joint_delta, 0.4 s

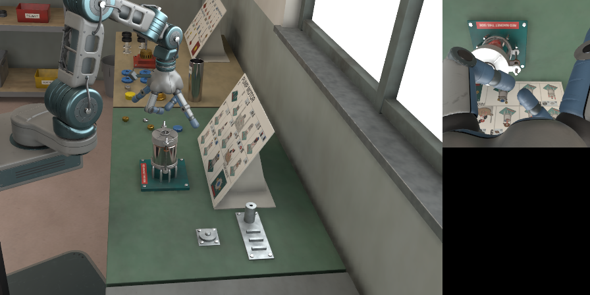R joints 72 -82 6 119 0 55 -7, 422 -102 192, 0 0 -100, 95 30 0, 12, tips 0 -15 127, 124 0 138, 0 16 127, -124 0 139. Torso joints 579. Base. Camera -338 -1310 919, 55 66 -50, 80 -60 8

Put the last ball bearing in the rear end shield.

R494506481484500536500501t500500500i500500500m500499500r500500500
